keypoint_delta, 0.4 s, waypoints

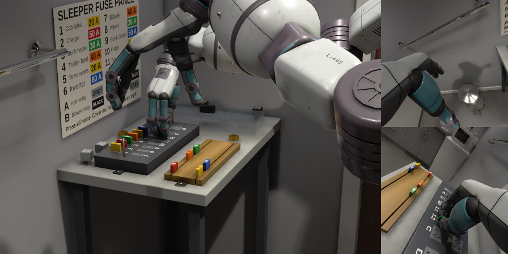R -75 533 1604, -4 100 -8, -38 -9 -92, 3, tips 21 47 153, 33 70 154, 9 70 154. L -62 310 1112, 0 100 0, 100 0 1, 119, tips 21 13 152, 30 -130 154, 6 -130 154. Base. Camera 1408, 0 31 95, 100 1 0

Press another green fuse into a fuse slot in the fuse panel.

R500501500502501504499500496t501499500i500502500m500502500 L500498500499500501499499501 B500500500
